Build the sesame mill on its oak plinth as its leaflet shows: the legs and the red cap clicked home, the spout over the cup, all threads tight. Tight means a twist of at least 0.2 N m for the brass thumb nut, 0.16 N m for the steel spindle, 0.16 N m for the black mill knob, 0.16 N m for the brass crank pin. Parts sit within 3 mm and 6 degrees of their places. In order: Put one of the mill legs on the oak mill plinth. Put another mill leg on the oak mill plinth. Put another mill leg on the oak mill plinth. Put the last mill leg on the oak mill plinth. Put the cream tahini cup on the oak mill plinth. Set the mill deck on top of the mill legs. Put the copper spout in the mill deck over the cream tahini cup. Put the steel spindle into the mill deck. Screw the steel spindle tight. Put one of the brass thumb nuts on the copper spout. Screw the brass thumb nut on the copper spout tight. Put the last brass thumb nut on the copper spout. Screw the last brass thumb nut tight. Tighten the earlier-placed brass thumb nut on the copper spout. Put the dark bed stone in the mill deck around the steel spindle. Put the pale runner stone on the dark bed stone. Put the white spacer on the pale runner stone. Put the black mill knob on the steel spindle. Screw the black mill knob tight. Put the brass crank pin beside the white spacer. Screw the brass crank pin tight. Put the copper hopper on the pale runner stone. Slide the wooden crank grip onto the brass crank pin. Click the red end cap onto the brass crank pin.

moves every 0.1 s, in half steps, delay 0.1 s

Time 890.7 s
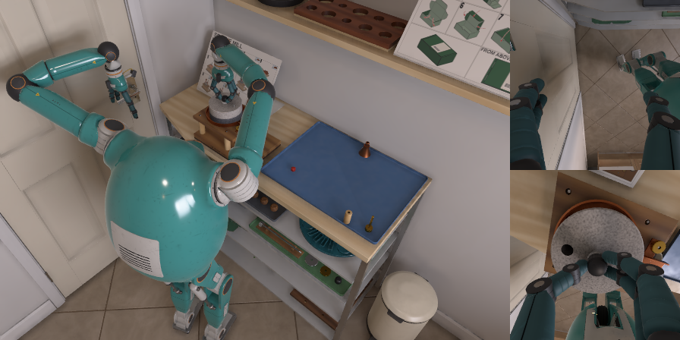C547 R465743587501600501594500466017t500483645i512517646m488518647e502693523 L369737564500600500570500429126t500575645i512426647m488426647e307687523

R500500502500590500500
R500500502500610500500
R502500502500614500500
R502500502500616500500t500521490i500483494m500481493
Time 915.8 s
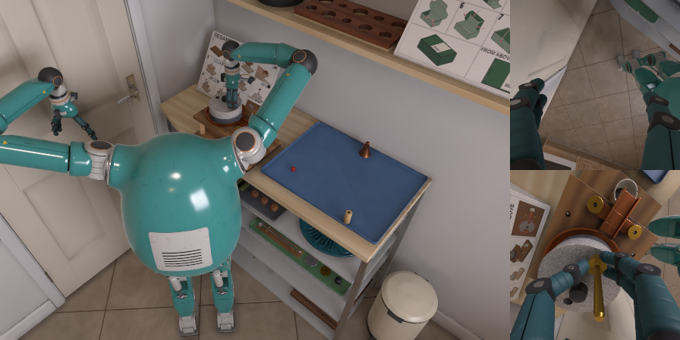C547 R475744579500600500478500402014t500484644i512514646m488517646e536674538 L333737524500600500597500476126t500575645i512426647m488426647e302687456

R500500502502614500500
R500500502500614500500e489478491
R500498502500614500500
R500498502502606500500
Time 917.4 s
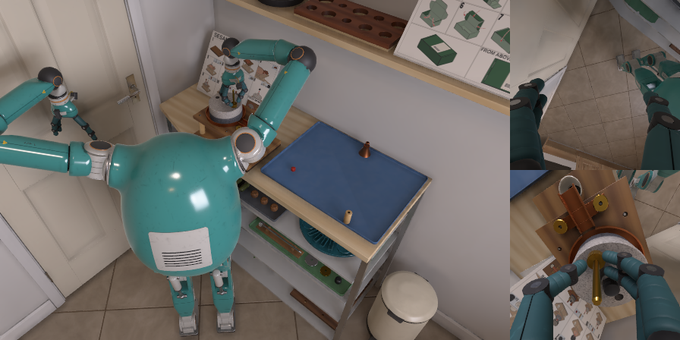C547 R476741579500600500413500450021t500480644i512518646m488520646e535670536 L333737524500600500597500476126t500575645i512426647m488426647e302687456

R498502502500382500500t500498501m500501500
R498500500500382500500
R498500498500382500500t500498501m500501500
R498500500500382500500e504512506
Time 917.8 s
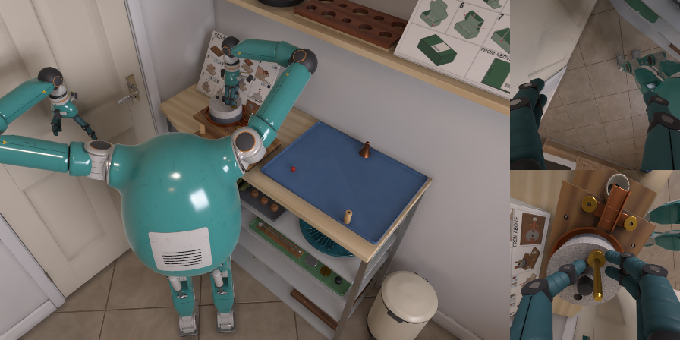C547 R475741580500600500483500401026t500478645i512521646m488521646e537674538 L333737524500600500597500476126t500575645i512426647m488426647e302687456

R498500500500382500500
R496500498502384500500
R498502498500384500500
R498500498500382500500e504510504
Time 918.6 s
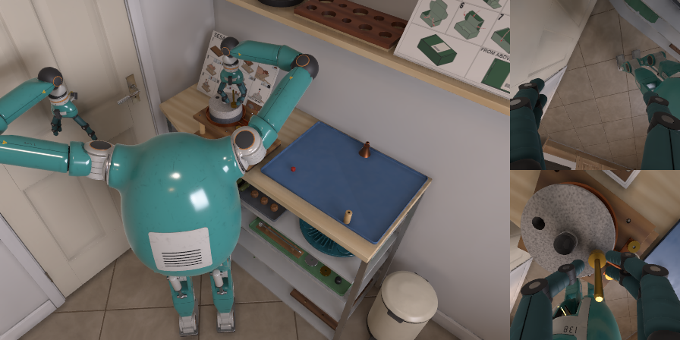C547 R474741579500600500600500499027t500477645i512522646m488522646e539680541 L333737524500600500597500476126t500575645i512426647m488426647e302687456

R502502498500382500500
R502500498500382500500
R502500498500382500500e506512502
R504504498500390500500
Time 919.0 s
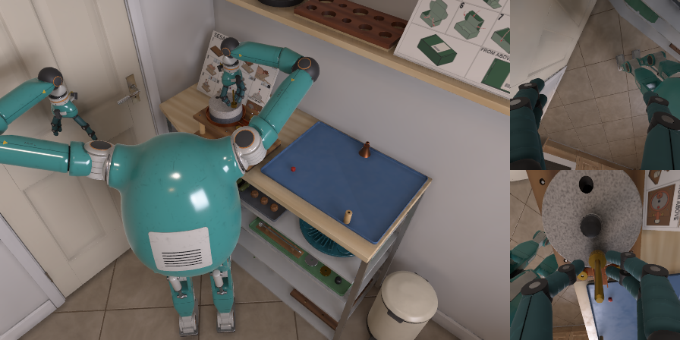C547 R474741578500600500565500576027t500477645i512522646m488522646e540683542 L333737524500600500597500476126t500575645i512426647m488426647e302687456

R502514500500432500500
R500522500500474500500
R498516500
R500504500
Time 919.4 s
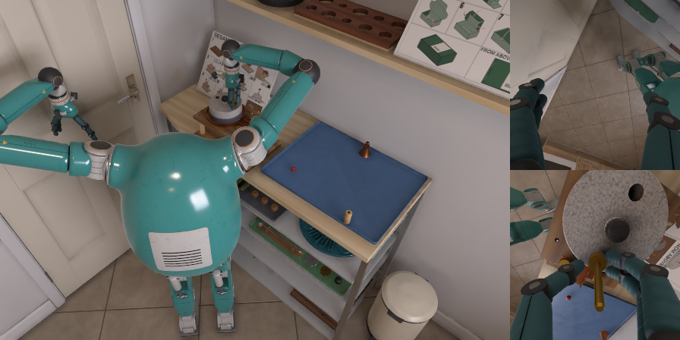C547 R475743578500600500517500598027t500477645i512522646m488522646e541686542 L333737524500600500597500476126t500575645i512426647m488426647e302687456

hold
hold
Rt500504500i500496500m500496500
Rt500505500i500495500
R500500502t500505500m500496500
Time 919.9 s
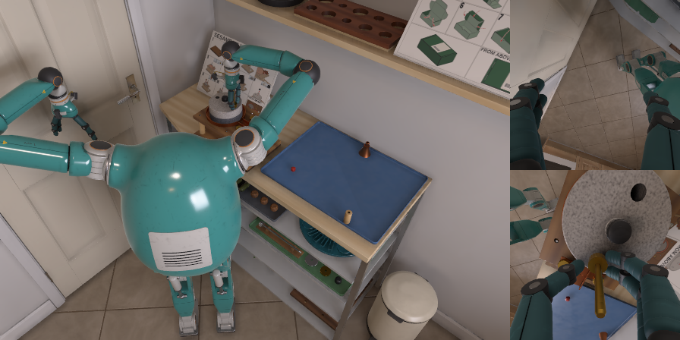C547 R475744578500600500517500599026t500478645i512521646m488521646e541686542 L333737524500600500597500476126t500575645i512426647m488426647e302687456

Rt500505500i500495500m500501500
Rt500502500i500501500m500501500
Rt500510496i500492497m500492497
Rt500520490i500484493m500483494
Rt500517492i500485494m500485495
R500500500500508500500t500517492
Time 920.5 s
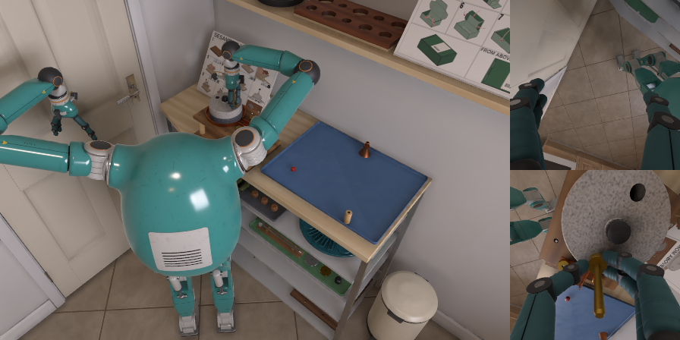C547 R475744578500600500517500598016t500484645i512517646m488518646e541686542 L333737524500600500597500476126t500575645i512426647m488426647e302687456

R500500502500546500500t500519491i500485494m500485495
R498500502500588500500i500484494e496486496
R498500502500608500500
R498500502500610500500t500521489i500483493m500483493
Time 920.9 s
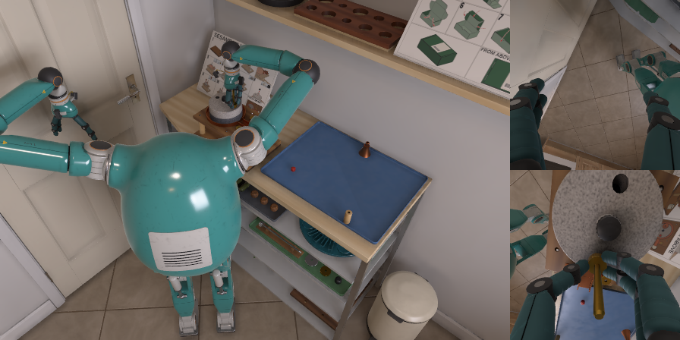C547 R475744579500600500548500588016t500484645i512516646m488517646e540685542 L333737524500600500597500476126t500575645i512426647m488426647e302687456

R498500502500610500500t500524487i500481492m500481492e496486496
R500500502500612500500t500526486i500479491m500479491
R500500502500612500500
R500500504500612500500e495482492
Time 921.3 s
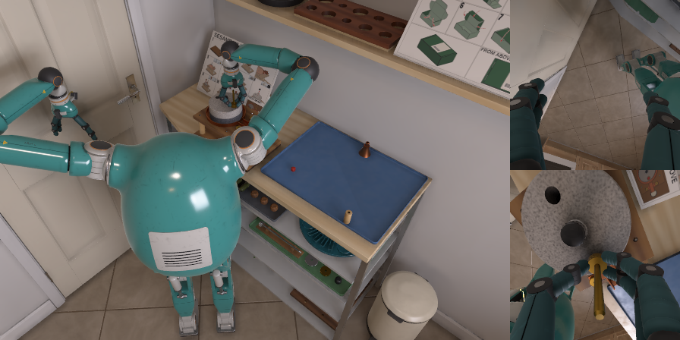C547 R474744579500600500597500525015t500485644i512516646m488517646e539682542 L333737524500600500597500476126t500575645i512426647m488426647e302687456

R500500504500612500500
R500500502500610500500
R500500502500610500500
R502500502500612500500
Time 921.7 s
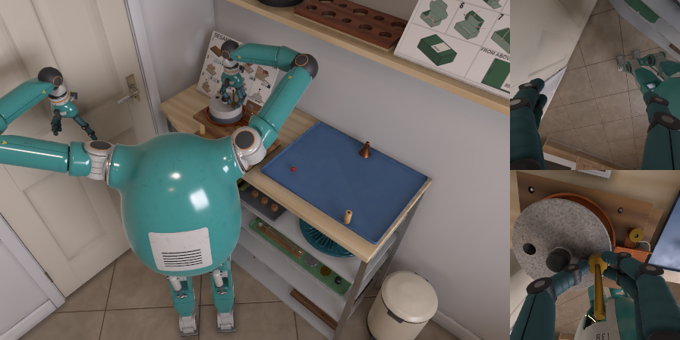C547 R475744580500600500584500446015t500485644i512516646m488517646e538679541 L333737524500600500597500476126t500575645i512426647m488426647e302687456

R502500502502612500500e495480490
R502500502502612500500
R502500500500610500500
R502500500500610502500
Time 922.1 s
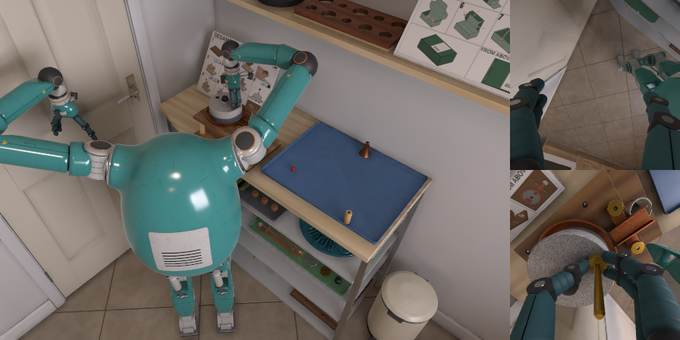C547 R475744580500600500517500402015t500485644i512516646m488517646e537676539 L333737524500600500597500476126t500575645i512426647m488426647e302687456

R502500500500612500500e493480490
R500500500500612500500
R500500500500612500500
R500500500500610500500
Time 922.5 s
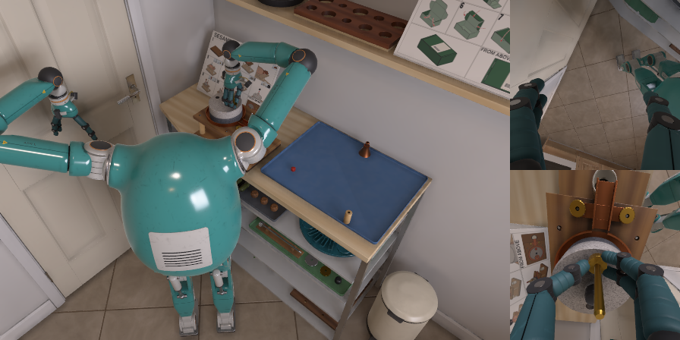C547 R476744580500600500440500420015t500485644i512516646m488517646e536673537 L333737524500600500597500476126t500575645i512426647m488426647e302687456

R500500498500610500500
R500500498500604500500e491480491
R500500500500566500500
R498500502500524500500
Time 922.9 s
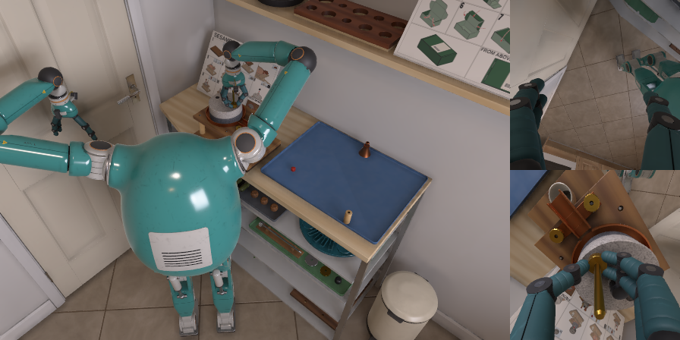C547 R476744579500600500401500488015t500485644i512516646m488517646e535670536 L333737524500600500597500476126t500575645i512426647m488426647e302687456

R498500502500504500500
hold
Rt500520491i500484494m500484494
R500500502500494500500t500507497i500494498m500495498
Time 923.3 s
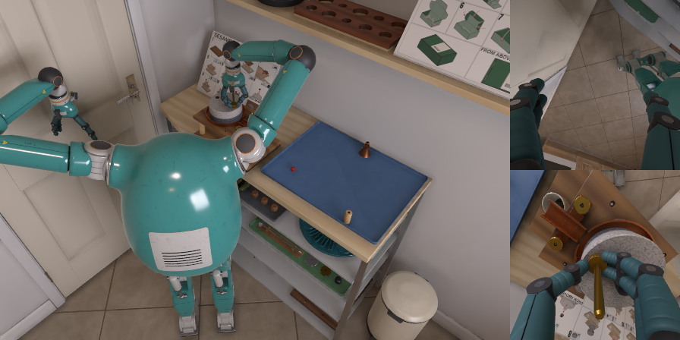C547 R476744579500600500400500499015t500485644i512516646m488517646e534669536 L333737524500600500597500476126t500575645i512426647m488426647e302687456

R500498502500488500500t500499500i500501500m500501500
R500494502500476500500t500498500i500502500m500502500
R498490502500460500500t500497500i500503500m500503500
R498486502500428500500
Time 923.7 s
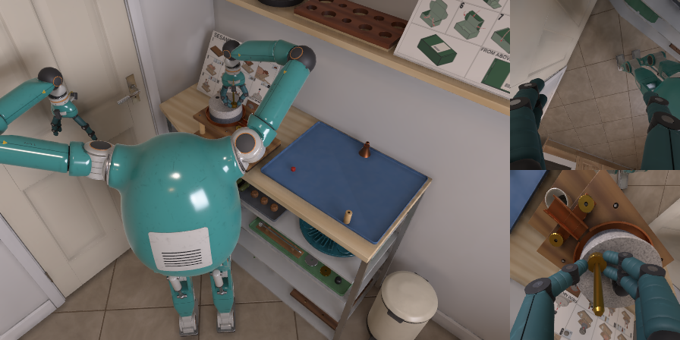C547 R476744579500600500401500486020t500482645i512519646m488519646e535669536 L333737524500600500597500476126t500575645i512426647m488426647e302687456

R500486502500398500500m500501500
R500490502500386500500t500498500i500501500m500501500e506510504
R498496502500384500500t500497500i500501500m500501500
R496498502500382500500i500501500
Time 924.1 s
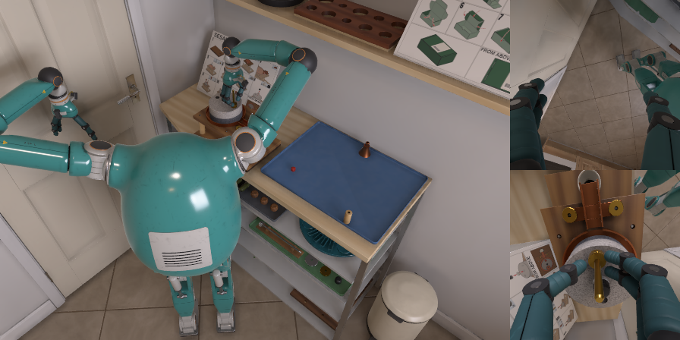C547 R476741580500600500436500423023t500480645i512520646m488520646e536672537 L333737524500600500597500476126t500575645i512426647m488426647e302687456

R498500500500382500500m500501501
R498500500502382500500t500499501i500501501e503514508
R498500500502382500500
R496500498500382500500i500501500
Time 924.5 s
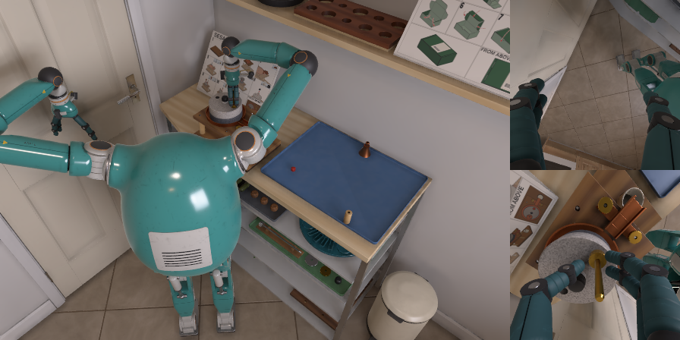C547 R475741580500600500517500402027t500477645i512521647m488522647e537675538 L333737524500600500597500476126t500575645i512426647m488426647e302687456

R498502498500382500500
R498500498500382500500e506512504
R500500498500382500500
R500500496500382500500
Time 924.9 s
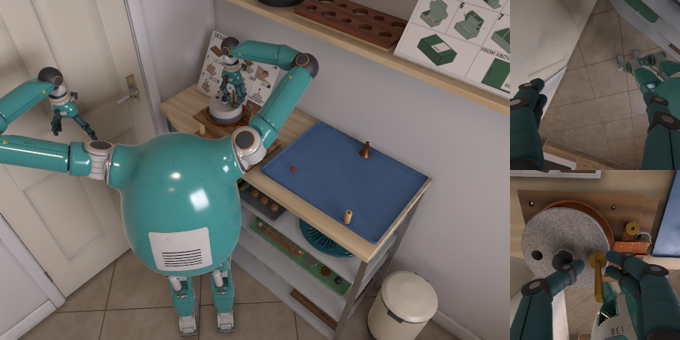C547 R474741580500600500587500450028t500477646i512522646m488522647e538679540 L333737524500600500597500476126t500575645i512426647m488426647e302687456

R500500496500384500500e504512504
R500500498500382500500
R500500498500382500500
R502502498500382500500e504512504
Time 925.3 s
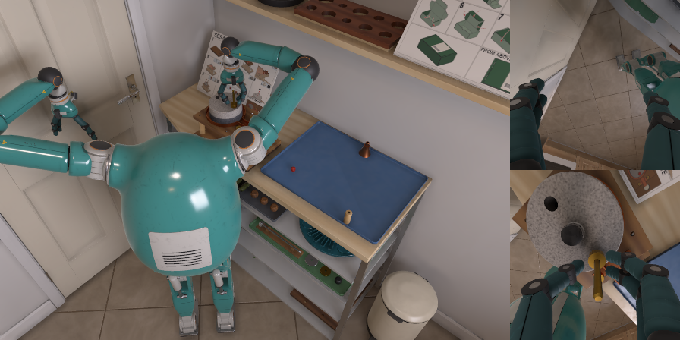C547 R474741579500600500594500534028t500477646i512522646m488522647e539681541 L333737524500600500597500476126t500575645i512426647m488426647e302687456

R502500498500382500500
R502500498500382500500m500501500
R502504500500390500500
R502514500500432500500
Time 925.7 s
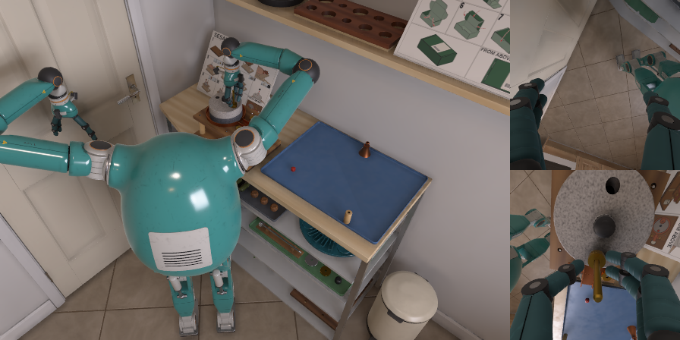C547 R475741579500600500535500594028t500477646i512522646m488522647e540685542 L333737524500600500597500476126t500575645i512426647m488426647e302687456

R502522500500474500500e502504500
R500516500
hold
hold
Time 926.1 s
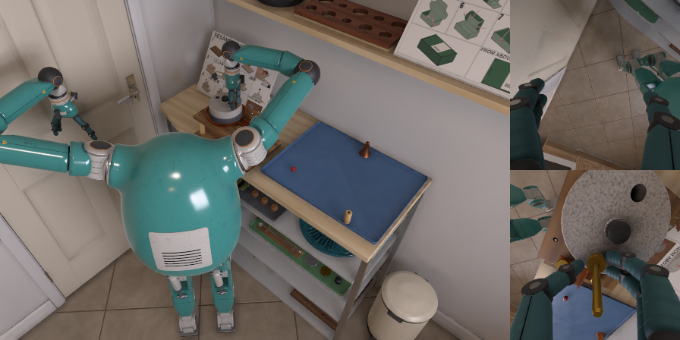C547 R475744579500600500515500599028t500477646i512522646m488522647e541686542 L333737524500600500597500476126t500575645i512426647m488426647e302687456

hold
Rt500505500i500497501m500495500
Rt500506500i500496501m500494500
Rt500506500i500495500
Rt500506500i500494500m500494500
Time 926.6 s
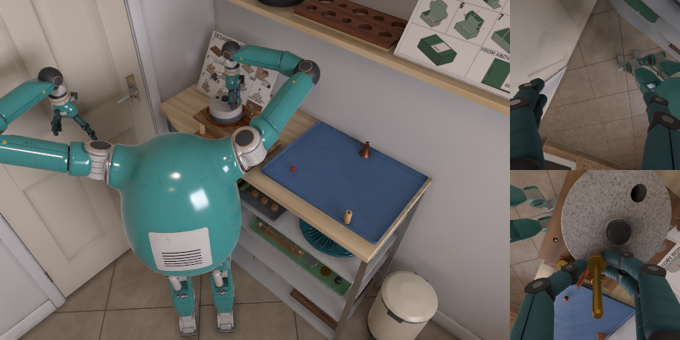C547 R475744579500600500515500599021t500481646i512520647m488519647e541686542 L333737524500600500597500476126t500575645i512426647m488426647e302687456

Rt500500499i500494499m500499499
Rt500506498i500496499m500495498
Rt500518492i500488495m500486494
Rt500528486i500481491m500479491
R500500500500508500500t500523490i500485494m500483494
R498500500500546500500i500485494
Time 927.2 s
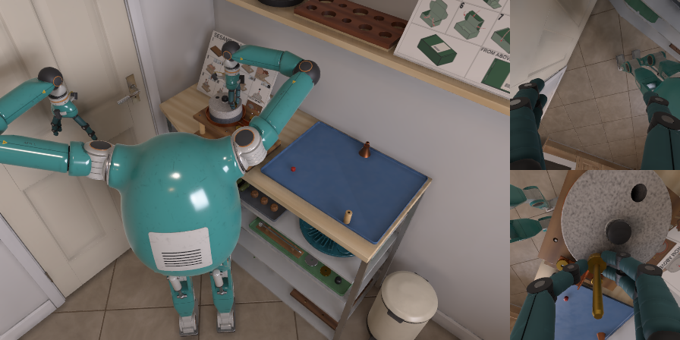C547 R475744578500600500515500599016t500483645i512516646m488517646e541686542 L333737524500600500597500476126t500575645i512426647m488426647e302687456

R498500502500588500500t500521490
R498500502500608500500
R498500502500610500500t500522489i500484493m500482492e496484496
R498500502500612500500t500525487i500482492m500479491
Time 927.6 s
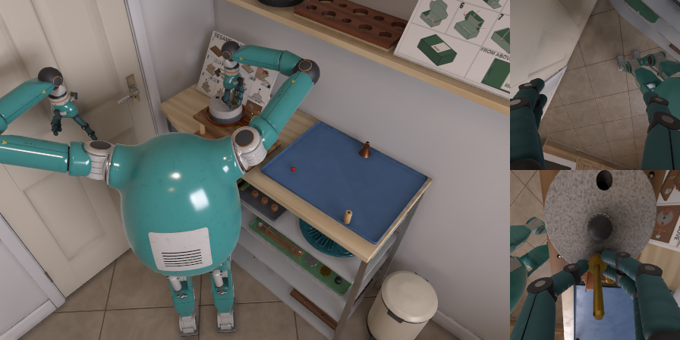C547 R475744579500600500564500577015t500484645i512516646m488517647e540686542 L333737524500600500597500476126t500575645i512426647m488426647e302687456

R500500502500612500500t500527485i500480491m500477490
R500498502500612500500t500528485i500479491m500476490e494484494
R500498502500612500500t500526487i500481492m500478491
R500498502500612500500t500527486m500477490
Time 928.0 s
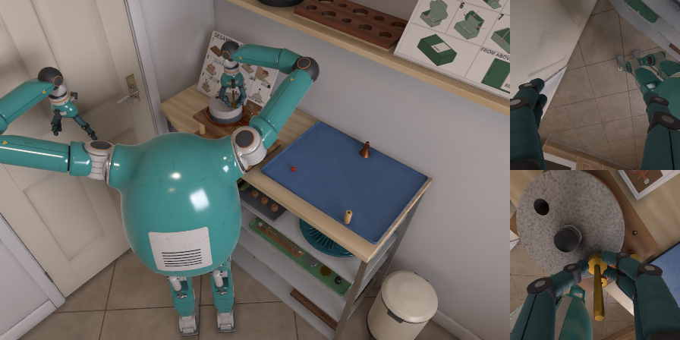C547 R474744579500600500600500506015t500484645i512515646m488517646e539682542 L333737524500600500597500476126t500575645i512426647m488426647e302687456

R500500502500612500500t500528485i500479491e496484494
R500500502500612500500t500523489i500483493m500480492
R500498502500612500500t500521490i500485494m500481493
R500498502500612500500t500524488i500482492m500479491
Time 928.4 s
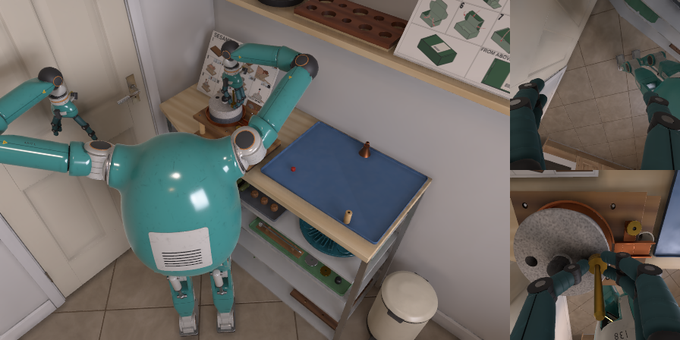C547 R475744580500600500572500431015t500485645i512516646m488517647e538679540 L333737524500600500597500476126t500575645i512426647m488426647e302687456

R500500502502610500500t500526486i500480491m500477490e496486494
R500500500502610500500t500528485i500479490m500476489
R500498500500612500500e497482490
R500498500500612502500
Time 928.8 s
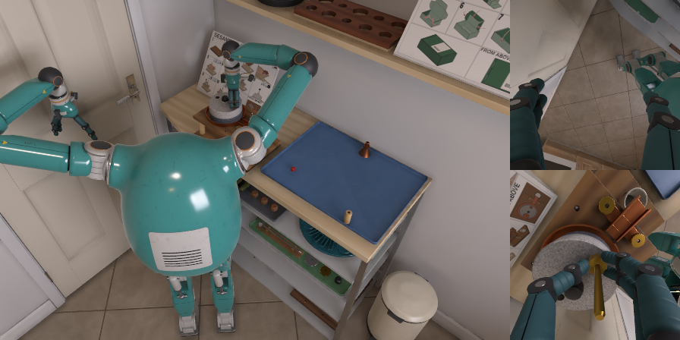C547 R475745580500600500498500400015t500485645i512516646m488517647e537677539 L333737524500600500597500476126t500575645i512426647m488426647e302687456

R500500500500612500500
R500498500500612500500e490480493
R500498500500612500500
R500500500500612500500
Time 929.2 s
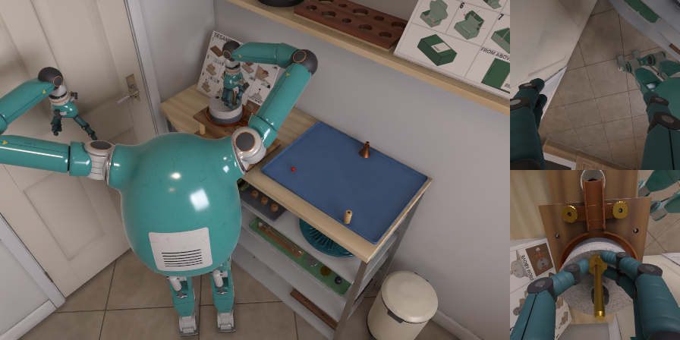C547 R476745579500600500425500434014t500485645i512515646m488517646e536673538 L333737524500600500597500476126t500575645i512426647m488426647e302687456

R498500500500604500500
R498498502500566500500
hold
R498500502502504500500
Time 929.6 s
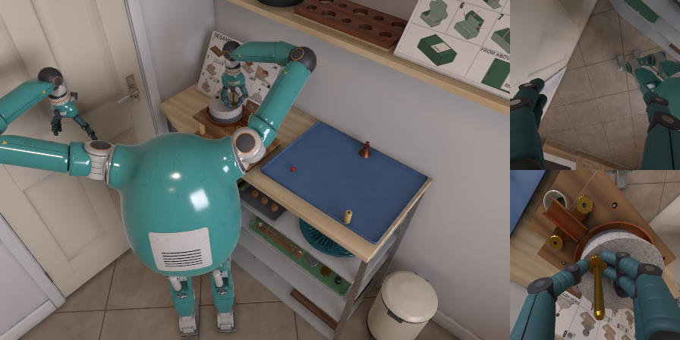C547 R476745579500600500400500496014t500484645i512515646m488517646e535670536 L333737524500600500597500476126t500575645i512426647m488426647e302687456

hold
hold
R500498504500494500500t500521490i500484494m500482493
R500498504500488500500t500508497i500495498m500494498
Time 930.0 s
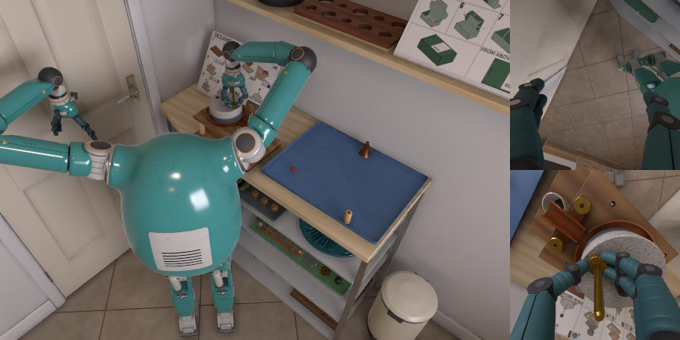C547 R476745579500600500400500499014t500484645i512515646m488517646e535670536 L333737524500600500597500476126t500575645i512426647m488426647e302687456

R498494504500476500500t500499500i500501500m500501500
R498490504500460500500t500498500i500502500m500502500e498498500
R498484504500430500500t500497500i500502500m500503500
R498484502500404500500t500497500i500502500m500504500
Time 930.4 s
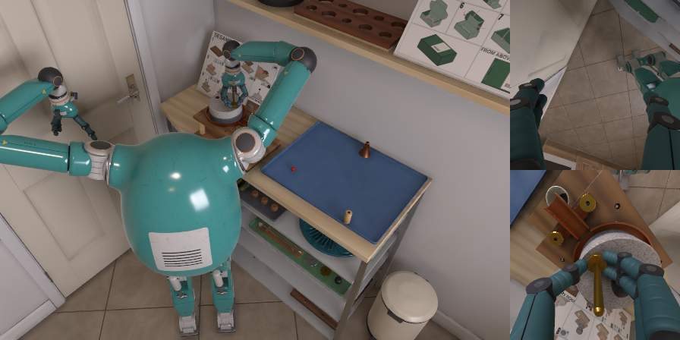C547 R476744580500600500402500482019t500482646i512518647m488518647e535671536 L333737524500600500597500476126t500575645i512426647m488426647e302687456

R500494502500392500500t500496500m500503500
R500498502500388500500i500502500e505514508
R498498502500388500500t500498500i500502500
R496500500500388500500
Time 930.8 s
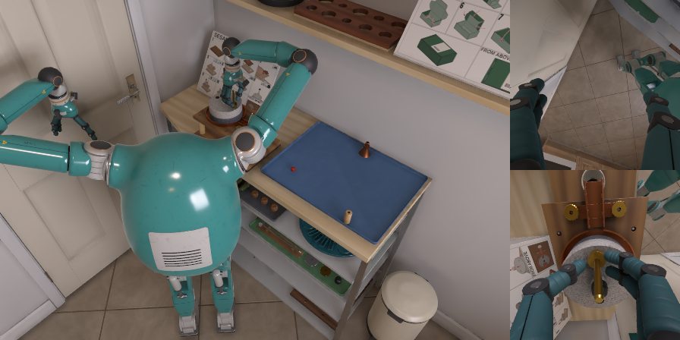C547 R476742580500600500441500419025t500478645i512520647m488522647e537673537 L333737524500600500597500476126t500575645i512426647m488426647e302687456

R498500500502390500500t500499500
R498504498502396500500i500501500e500510506
R500514500500434500500
R500520500
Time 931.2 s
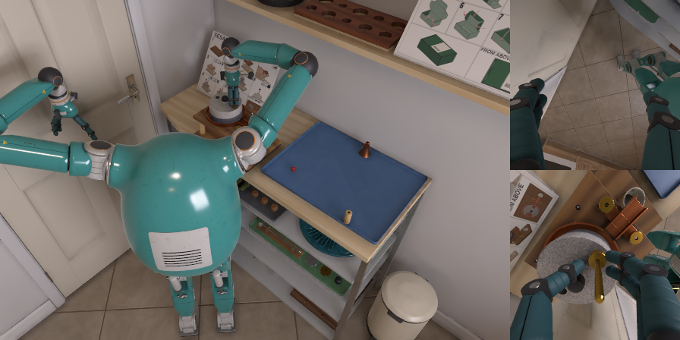C547 R475742580500600500517500401027t500477645i512522647m488522647e538677539 L333737524500600500597500476126t500575645i512426647m488426647e302687456

R500516500500496500500
hold
hold
R500500498
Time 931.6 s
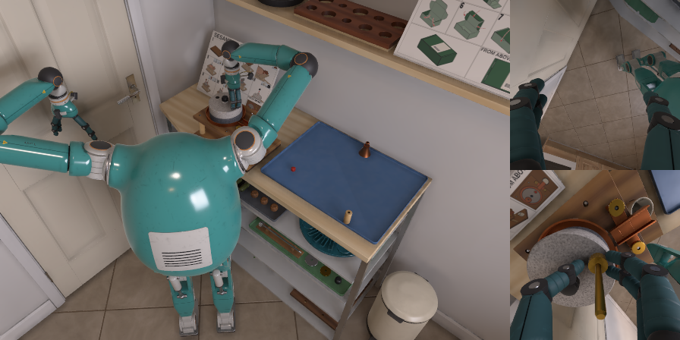C547 R475745580500600500528500404028t500477645i512522647m488522647e538678540 L333737524500600500597500476126t500575645i512426647m488426647e302687456

Rt500504500i500496500m500496500
Rt500505500i500495500m500495500
Rt500505500i500495500m500495500
Rt500505500i500495500m500495500
